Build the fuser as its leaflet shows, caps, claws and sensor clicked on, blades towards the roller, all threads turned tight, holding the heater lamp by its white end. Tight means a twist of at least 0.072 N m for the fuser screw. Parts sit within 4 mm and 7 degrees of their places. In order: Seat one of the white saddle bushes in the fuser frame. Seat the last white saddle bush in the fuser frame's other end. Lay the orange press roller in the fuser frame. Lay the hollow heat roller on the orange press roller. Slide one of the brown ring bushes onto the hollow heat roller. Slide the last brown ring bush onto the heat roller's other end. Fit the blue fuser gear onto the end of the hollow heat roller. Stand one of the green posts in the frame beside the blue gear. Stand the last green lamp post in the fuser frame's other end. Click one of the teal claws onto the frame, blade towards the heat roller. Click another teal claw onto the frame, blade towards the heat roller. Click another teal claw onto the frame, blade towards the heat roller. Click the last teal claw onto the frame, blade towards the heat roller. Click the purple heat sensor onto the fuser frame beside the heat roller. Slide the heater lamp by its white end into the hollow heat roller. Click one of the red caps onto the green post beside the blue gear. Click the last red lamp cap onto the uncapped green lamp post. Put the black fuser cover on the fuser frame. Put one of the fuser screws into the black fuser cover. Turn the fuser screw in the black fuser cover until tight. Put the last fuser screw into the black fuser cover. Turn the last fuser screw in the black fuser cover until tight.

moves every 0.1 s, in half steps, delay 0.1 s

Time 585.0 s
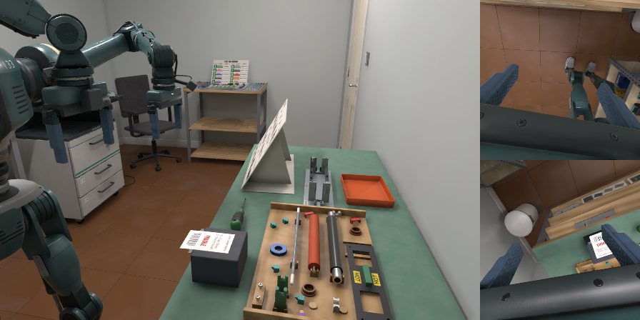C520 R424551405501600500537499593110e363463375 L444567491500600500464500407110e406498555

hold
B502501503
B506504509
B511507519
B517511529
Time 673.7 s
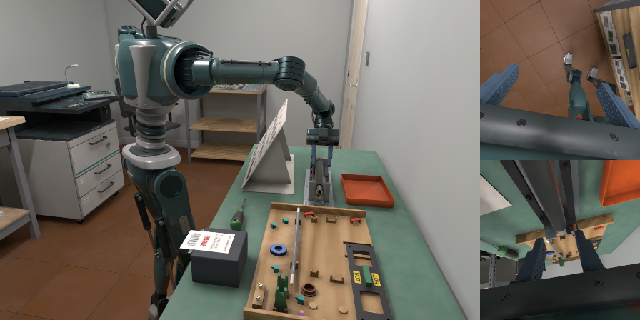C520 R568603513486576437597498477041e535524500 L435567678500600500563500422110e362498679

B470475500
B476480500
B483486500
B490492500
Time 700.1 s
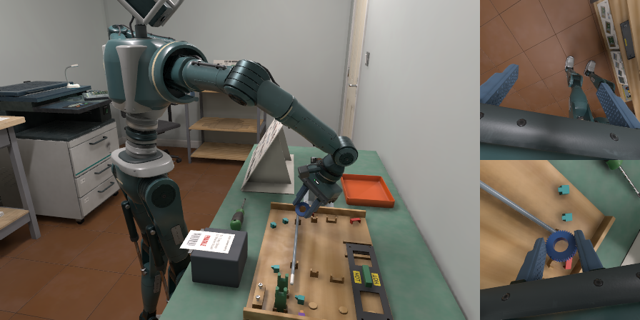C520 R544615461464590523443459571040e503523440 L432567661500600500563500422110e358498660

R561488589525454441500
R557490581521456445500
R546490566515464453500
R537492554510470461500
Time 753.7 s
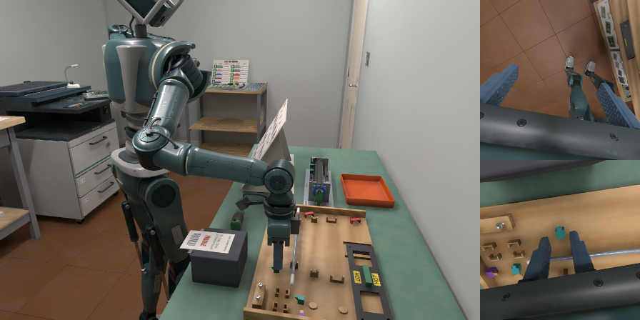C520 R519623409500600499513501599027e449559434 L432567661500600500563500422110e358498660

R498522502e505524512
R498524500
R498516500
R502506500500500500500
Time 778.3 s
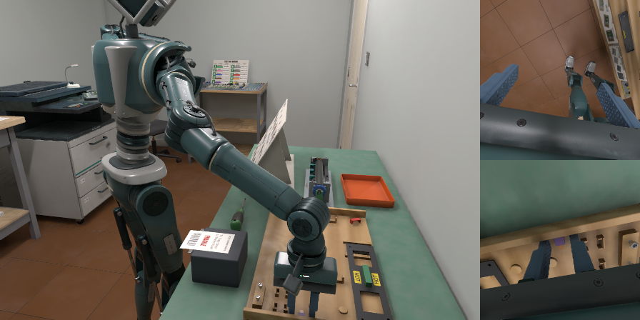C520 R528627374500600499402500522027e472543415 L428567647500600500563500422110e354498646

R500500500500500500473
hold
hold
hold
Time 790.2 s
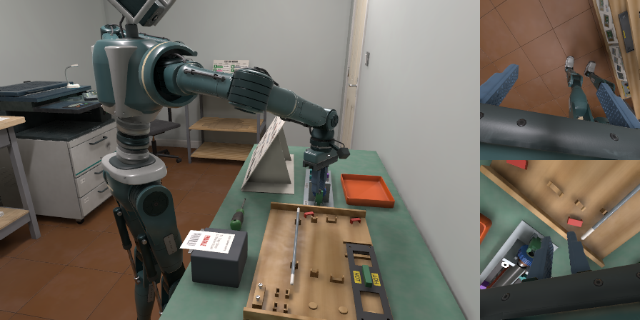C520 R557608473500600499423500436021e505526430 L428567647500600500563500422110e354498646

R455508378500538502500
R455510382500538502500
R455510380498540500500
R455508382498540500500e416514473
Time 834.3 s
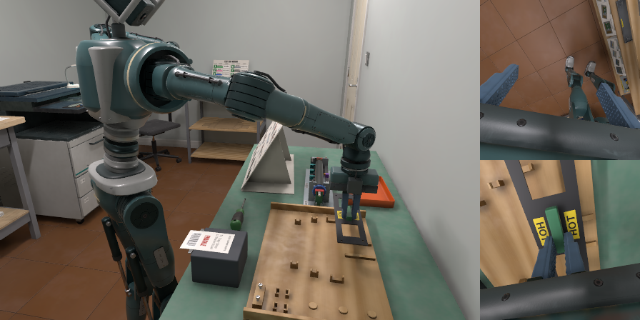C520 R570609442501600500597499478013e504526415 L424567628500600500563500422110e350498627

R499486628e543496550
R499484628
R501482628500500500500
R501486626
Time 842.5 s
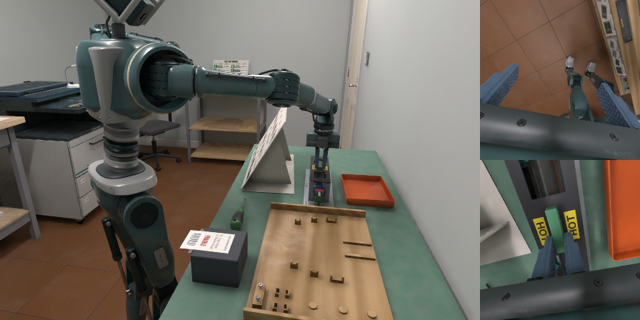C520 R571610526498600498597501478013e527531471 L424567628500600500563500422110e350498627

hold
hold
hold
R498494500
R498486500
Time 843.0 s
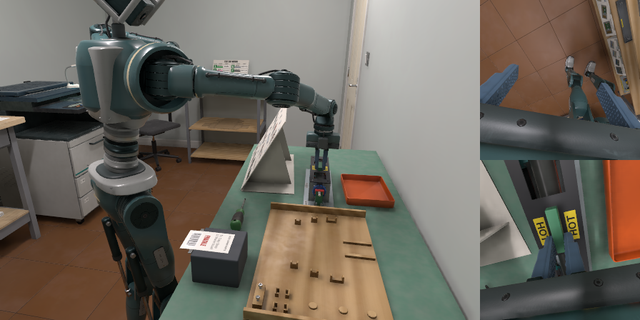C520 R571610526499600499597501478013e527531471 L424567628500600500563500422110e350498627

R500482500
R500484500
R500490500
hold
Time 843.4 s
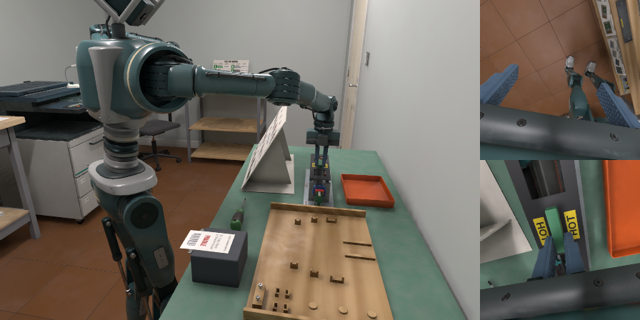C520 R570607526498600498597501478013e527530471 L424567628500600500563500422110e350498627

hold
R502502500
R502506498500500498500
R502510500
R500510500
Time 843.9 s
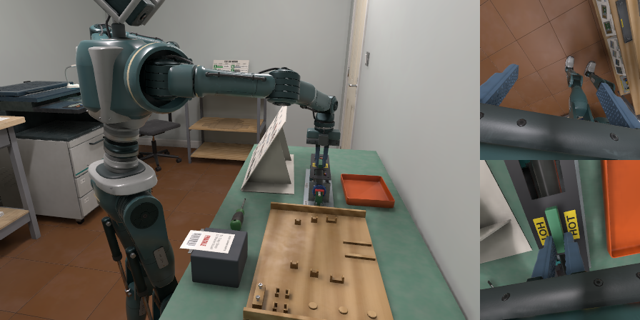C520 R571608525499600498597501478013e527530470 L424567628500600500563500422110e350498627

R500510500
R500510500
R500506500
hold
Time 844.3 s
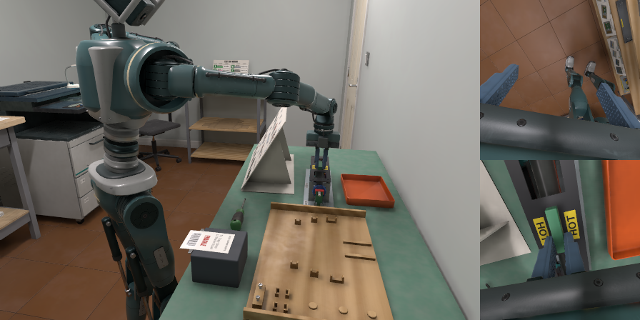C520 R571610525499600498597501477013e527531471 L424567628500600500563500422110e350498627

hold
hold
R500492500
R500484500498498500500
R500482500
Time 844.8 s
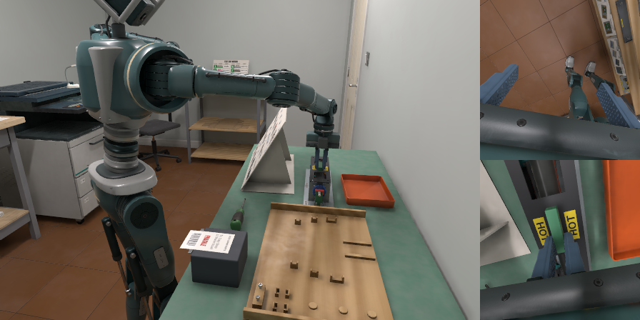C520 R571610525499600498597501477013e527531471 L424567628500600500563500422110e350498627

R500484500
hold
hold
hold
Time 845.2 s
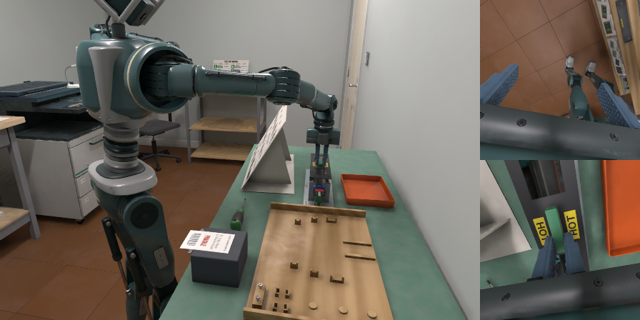C520 R571607525499600497598500478013e527530470 L424567628500600500563500422110e350498627

R500506502498502500500
R500512504
R500514504
R500512502
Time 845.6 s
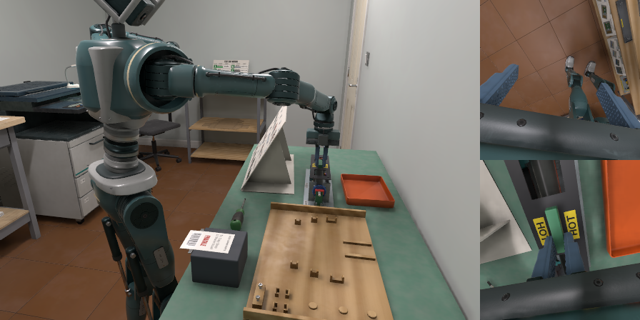C520 R571608526499600496597500477013e527530472 L424567628500600500563500422110e350498627

R500512500
R500512500
hold
hold
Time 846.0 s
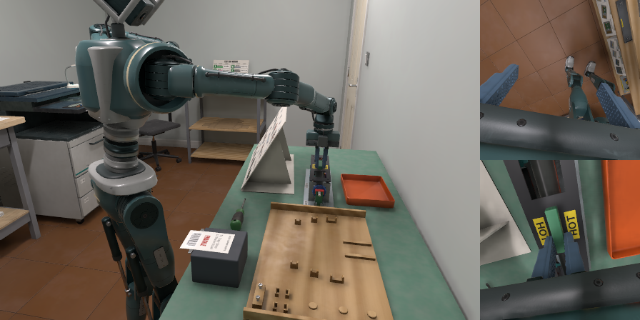C520 R571609526499600497597500477013e527531472 L424566628500600500563500422110e350498627

R500510502
hold
R500500502500500500510
R502500502500500500508
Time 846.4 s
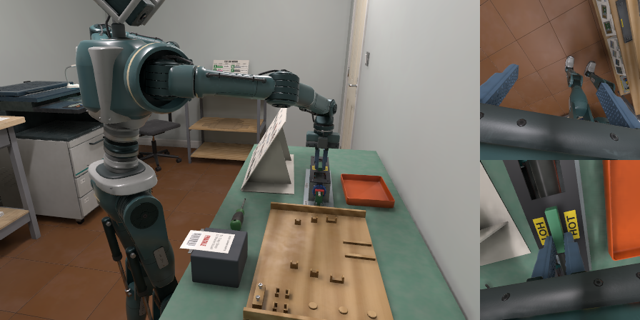C520 R571610526499600496597500477014e527532472 L424567628500600500563500422110e350498627

hold
hold
hold
hold
R498476498498500500500
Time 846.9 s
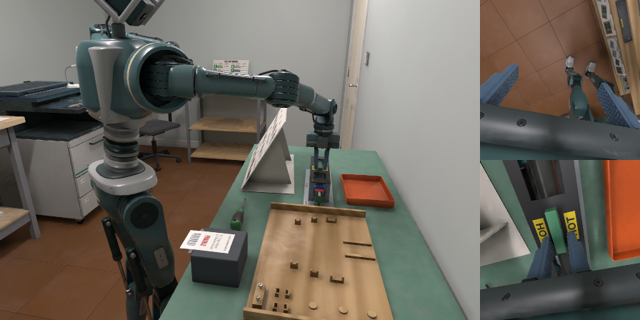C520 R571610526499600496597500477021e527532473 L424567628500600500563500422110e350498627

R496454494498498500503
R491454474500492500500e502466464
R483472449500484500500
R476482429500478500500
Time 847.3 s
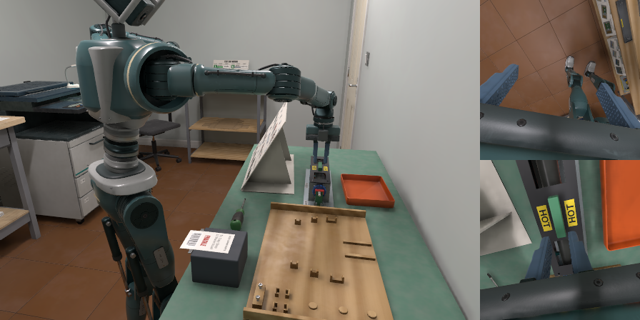C520 R569603522499600495598500481024e527527469 L424567628500600500563500422110e350498627

R472486421500474502500
R467494414500470502500
R465504408500468500500
R458512396500466500500
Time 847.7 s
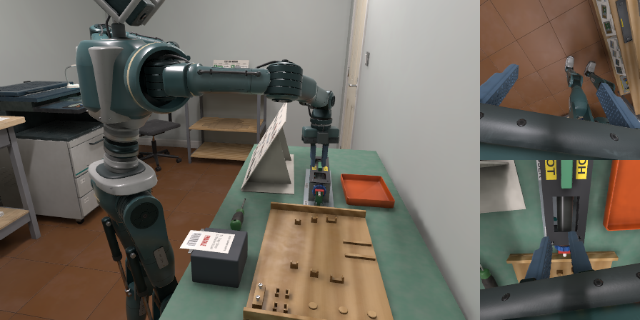C520 R563601505500600495600500501024e525524450 L424567628500600500563500422110e350498627

R451512387502462502500
R447512383502460502500
R445514383500460502500
R445514383500460502500
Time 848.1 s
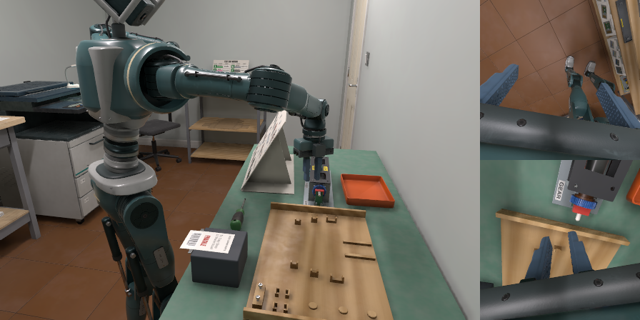C520 R553603482501600497596500529024e514525427 L424567628500600500563500422110e350498627

R443514383500460502500
R443512383500460502500
R443512383500460502500e396508428
R443512383500460500500e392508438
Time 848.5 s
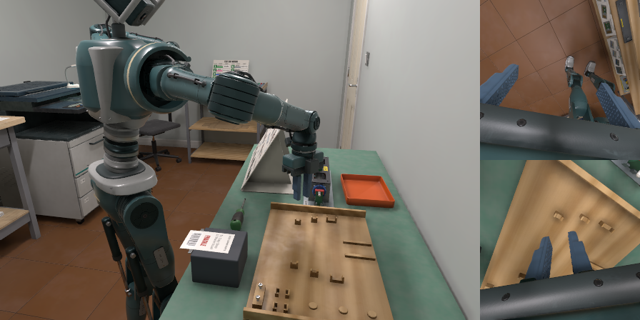C520 R541606457501600497583501555024e496526408 L424567628500600500563500422110e350498627

R443514385500460500500e389506446
R443514383500460502500
R443514385500460502500
R443512383500460502500e403486479
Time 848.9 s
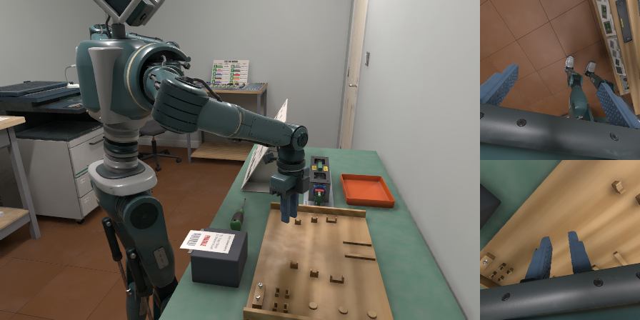C520 R529609432501600498564501577024e473527396 L424567628500600500563500422110e350498627

R446512387500462502500e409490485
R452512401500466502500e427490492
R459514412500470502500e448488497
R463522420500472500500e458496498
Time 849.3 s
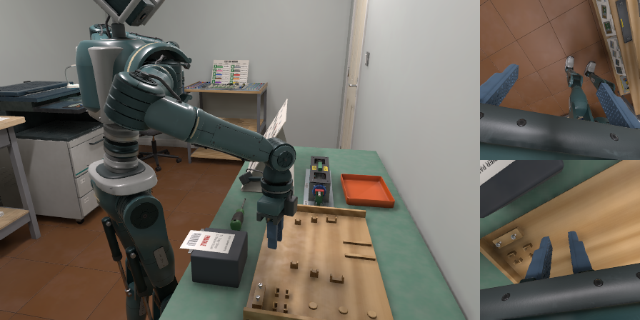C520 R518611410500600499542501591024e454524392 L424566628500600500563500422110e350498627

R463534420498472500500e468502500
R468536432498476500500e476506499
R475530445500480500500e486506499
R486522469e494508502
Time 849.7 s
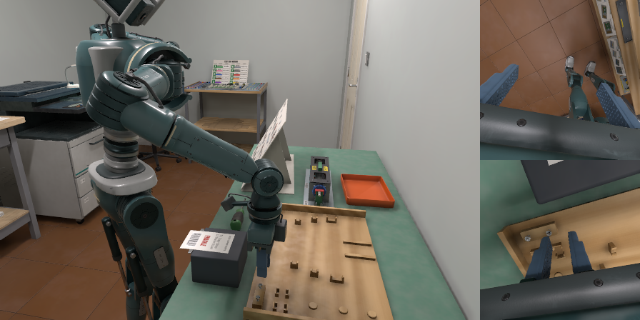C520 R511618394500600499525501597024e447524392 L424567628500600500563500422110e350498627

R495514488500496500500e500506500
R502508500e504506502
hold
R500500500
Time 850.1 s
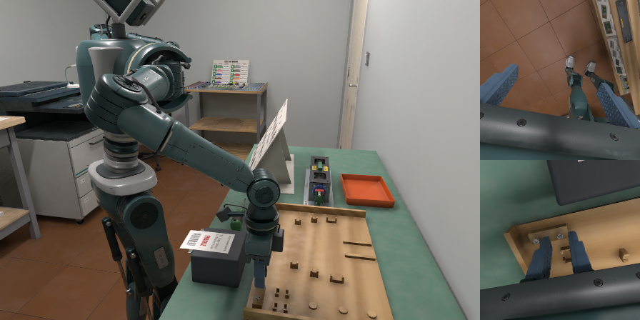C520 R509621392500600499522501598024e446525392 L424567628500600500563500422110e350498627

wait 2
R500506500
R498510500500500502500
R500514500
R500514502
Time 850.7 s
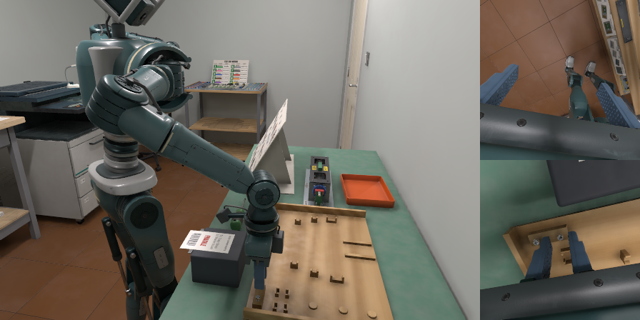C520 R509622392500600499522501598024e446526392 L424567628500600500563500422110e350498627

hold
R500502500
hold
R500500500500500500476
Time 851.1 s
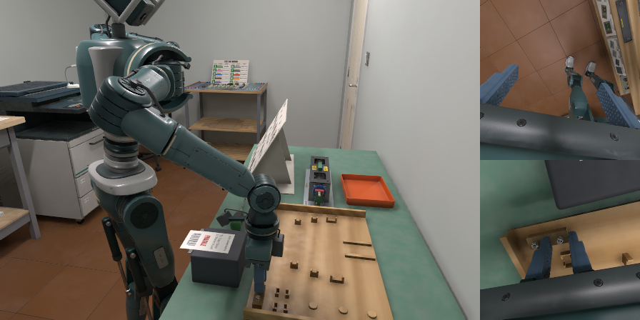C520 R509623392499600499522501598024e447526392 L424567628500600500563500422110e350498627

hold
hold
hold
hold
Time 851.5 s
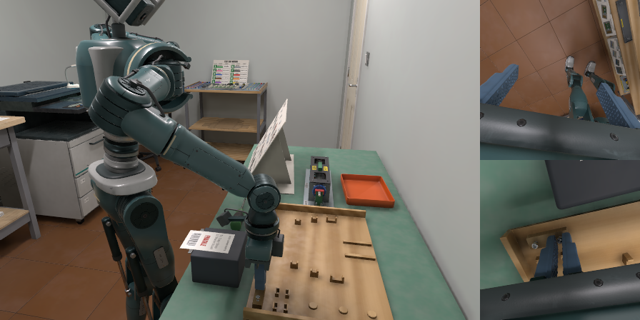C520 R509623392499600499522501598008e447526392 L424567628500600500563500422110e350498627

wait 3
R500492500
R500482500
R500480500
R502482504500498500500
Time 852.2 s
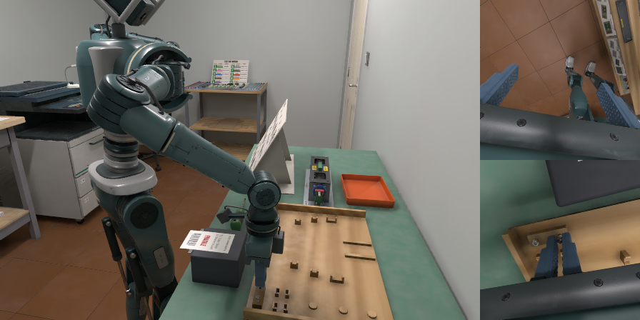C520 R509621392499600499522501598008e447525392 L424567628500600500563500422110e350498627

R513478523500494500500e502496500
R527472547500490500500e516496499
R544466576500484500500e538492500
R554464597500478500500e556494501
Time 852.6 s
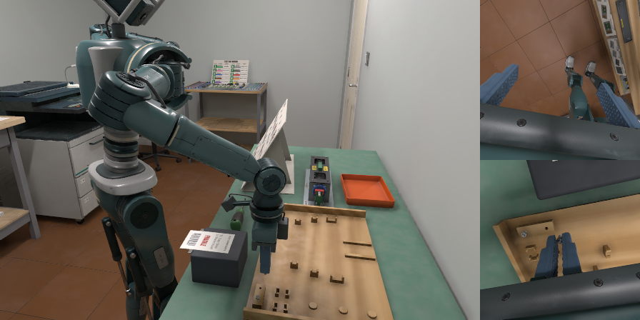C520 R513616398500600499517501599008e448524392 L424567628500600500563500422110e350498627

R560468609500476502500e570502504
R562474611500474500500e583508509
R564480613500474500500e591510517
R564484613500474500500e598510525
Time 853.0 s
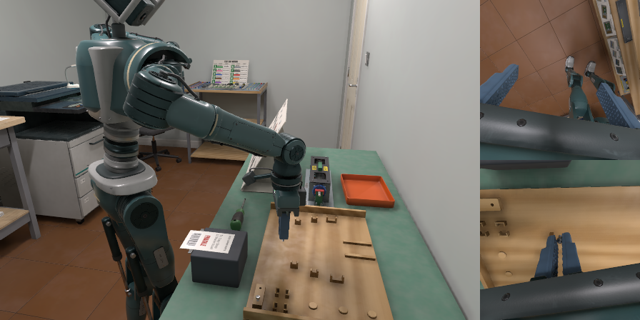C520 R526610421500600499498501600008e462524393 L424567628500600500563500422110e350498627

R564486613500476500500e602508532
R564486613502476500500e603506542
R564484613502474500500e603506552
R562484613500474500500
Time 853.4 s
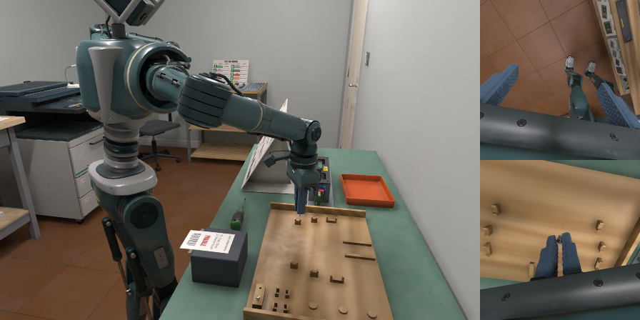C520 R540607445499600499481501598008e483526400 L424567628500600500563500422110e350498627

R563484615500474500500
R562486613500476500500
R564486611502476500500
R562486609502476500500
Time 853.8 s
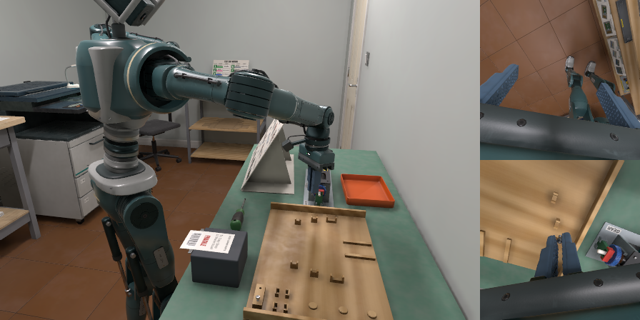C520 R553604469499600499463501593008e504526414 L424567628500600500563500422110e350498627

R553488595500478500500e561494585
R545494582500480498500
R540504570500484498500
R538516566500486500500
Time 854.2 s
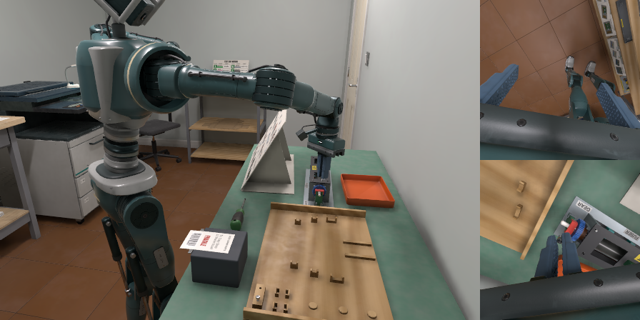C520 R564602488499600499449501586008e517525432 L424567628500600500563500422110e350498627

R535520560502486500500
R529518552502488498500
R518514531500492498500
R507510512
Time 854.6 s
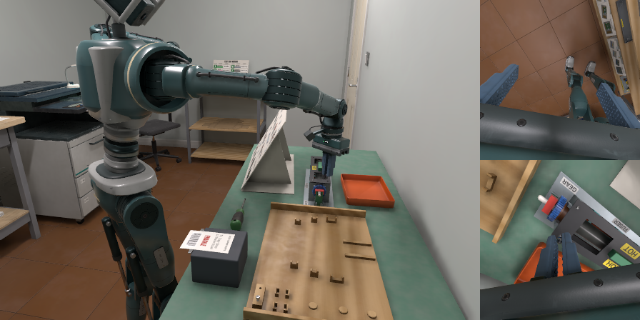C520 R571606500499600499441500581008e523527446 L424567628500600500563500422110e350498627

R502506500
hold
hold
hold
R500504498
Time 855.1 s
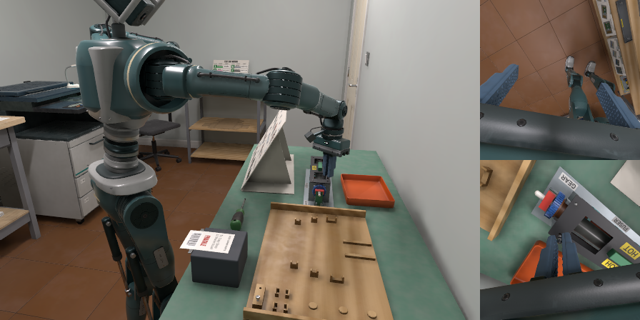C520 R571607501500600499441501581008e524528448 L424567628500600500563500422110e350498627

R500508498502502500500
R500510498
R500508500
R500508500
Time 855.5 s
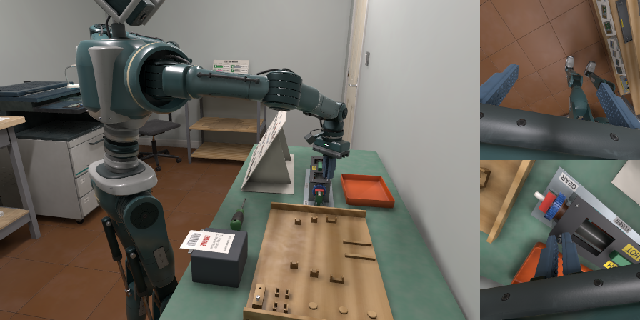C520 R571608500499600500441500581008e524529448 L424567628500600500563500422110e350498627

R500508500
hold
hold
hold
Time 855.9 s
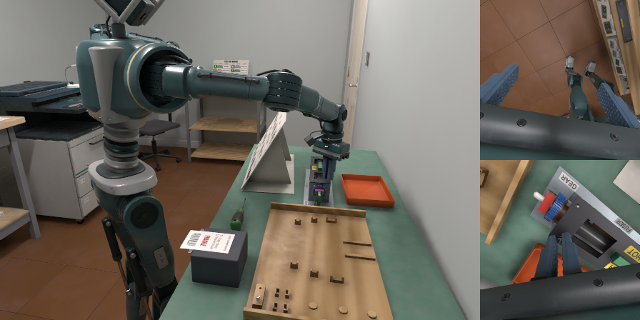C520 R571609500500600500441500581008e524529448 L424567628500600500563500422110e350498627

R500504500
R500508500
R500508500
hold
hold
